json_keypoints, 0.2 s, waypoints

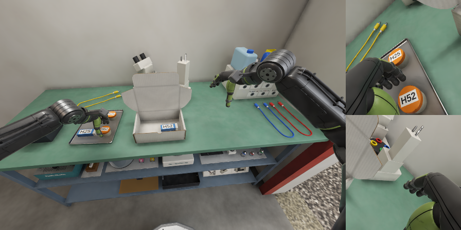R 545 -252 211, 20 7 -98, 94 26 21, 96, tips 15 -12 123, 21 106 124, 4 106 125, -13 107 122, -28 104 102. L 560 279 44, 0 0 -100, -100 2 0, 67, tips 15 -6 124, 21 -88 125, 4 -88 125, -13 -88 122, -27 -89 109. Base. Camera 106 -9 516, 73 -8 -68, -10 -99 0
{"right": {"points": [520.8, -260.4, 328.1, 490.1, -267.5, 198.6, 599.4, -237.4, 222.9], "thumb": [15.0, -12.1, 123.1], "index": [21.1, 105.7, 124.2], "middle": [4.0, 106.4, 125.3], "ring": [-12.5, 106.7, 121.6], "little": [-28.2, 104.4, 102.2]}, "left": {"points": [560.7, 279.8, 163.7, 516.7, 280.3, 43.9, 603.5, 278.7, 43.5], "thumb": [14.6, -6.1, 124.5], "index": [20.7, -87.9, 125.3], "middle": [3.5, -87.9, 124.9], "ring": [-12.9, -87.6, 121.5], "little": [-27.2, -88.5, 109.4]}, "base": [0.0, 0.0, 0.000]}

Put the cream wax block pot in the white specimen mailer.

{"right": {"points": [520.4, -260.6, 328.2, 489.7, -267.6, 198.7, 599.1, -237.5, 223.1], "thumb": [14.9, -12.0, 123.1], "index": [21.1, 105.6, 124.3], "middle": [3.9, 106.3, 125.3], "ring": [-12.6, 106.7, 121.6], "little": [-28.2, 104.3, 102.2]}, "left": {"points": [560.1, 279.9, 150.6, 516.4, 280.5, 30.7, 603.6, 278.9, 30.6], "thumb": [14.7, -5.8, 124.4], "index": [20.6, -88.0, 125.3], "middle": [3.6, -88.1, 124.9], "ring": [-12.8, -87.1, 121.5], "little": [-27.5, -90.3, 109.3]}}
